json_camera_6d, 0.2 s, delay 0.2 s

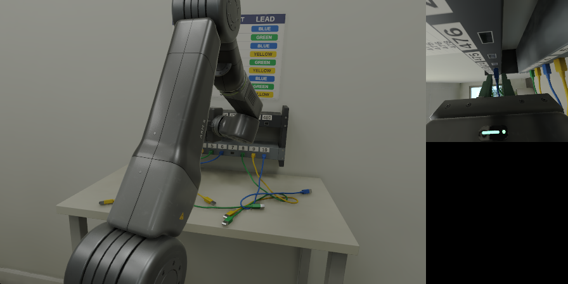R -69 -75 925, -71 -18 68, -3 97 22, 20. Base. Camera 1144, 3 -98 -22
{"arm": {"position": [-0.069, -0.075, 0.925], "rotation": [0.699, -0.136, 0.702, -0.032, 0.975, 0.220], "gripper": 0.020}, "base": [0.000, 0.000, 0.000]}

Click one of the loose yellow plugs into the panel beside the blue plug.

{"arm": {"position": [-0.059, -0.069, 0.891], "rotation": [0.684, -0.164, 0.711, 0.007, 0.976, 0.219], "gripper": 0.020}, "base": [0.000, 0.000, 0.000]}
